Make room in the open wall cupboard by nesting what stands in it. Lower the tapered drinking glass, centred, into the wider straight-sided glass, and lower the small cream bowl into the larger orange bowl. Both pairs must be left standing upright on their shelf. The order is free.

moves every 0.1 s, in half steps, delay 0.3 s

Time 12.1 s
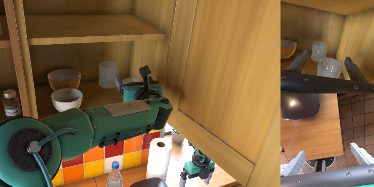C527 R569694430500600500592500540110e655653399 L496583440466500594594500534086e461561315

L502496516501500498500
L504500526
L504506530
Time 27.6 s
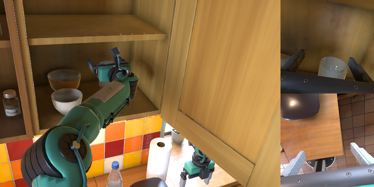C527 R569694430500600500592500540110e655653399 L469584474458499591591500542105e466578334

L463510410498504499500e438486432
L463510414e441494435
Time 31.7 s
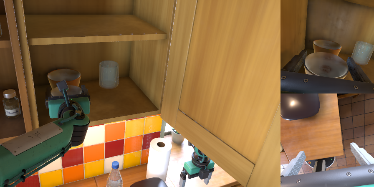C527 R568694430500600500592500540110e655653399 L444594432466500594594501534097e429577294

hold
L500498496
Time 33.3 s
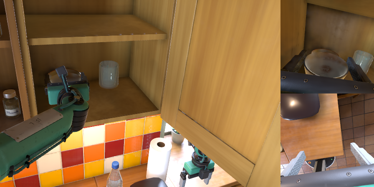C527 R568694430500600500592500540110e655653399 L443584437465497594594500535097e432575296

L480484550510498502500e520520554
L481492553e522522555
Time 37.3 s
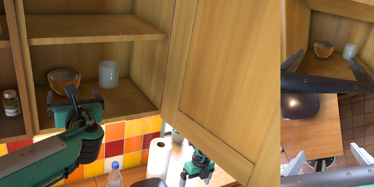C527 R569694430500600500592500540110e655653399 L457583405465499594594500535110e427571274

hold
hold
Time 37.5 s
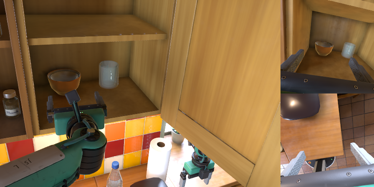C527 R568694430500600500592500540110e655653399 L460583398465499594594500535110e426572270

hold
hold
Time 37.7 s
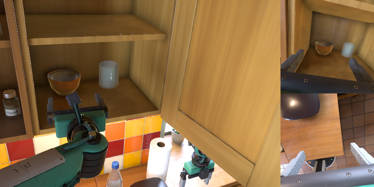C527 R568694430500600500592500540110e655653399 L460583397465499594594500535110e426572270

hold
hold
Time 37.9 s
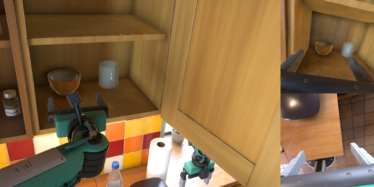C527 R568694430500600500592500540110e655653399 L460583397465499594594500535110e426572270

L502498496
hold
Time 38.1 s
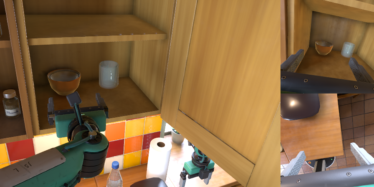C527 R568694430500600500592500540110e655653399 L460583397465499594594500535110e426572270

hold
hold
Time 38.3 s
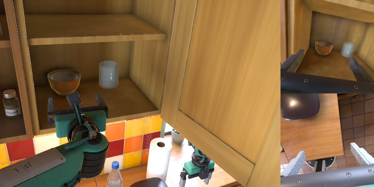C527 R568694430500600500592500540110e655653399 L460583397465499594594500535110e426572270

hold
hold
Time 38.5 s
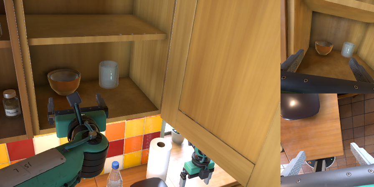C527 R568694430500600500592500540110e655653399 L460583397465499594594500535110e426572270

done
